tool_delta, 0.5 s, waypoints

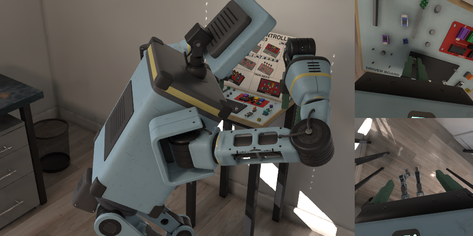R 351 655 1216, 0 100 0, 12 0 -99, 110. L 191 900 1894, 1 100 0, 84 -1 -54, 11. Base. Camera 1757, 0 48 88, 100 0 0

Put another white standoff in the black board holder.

R500500500 L500500518500500500496 B500500500
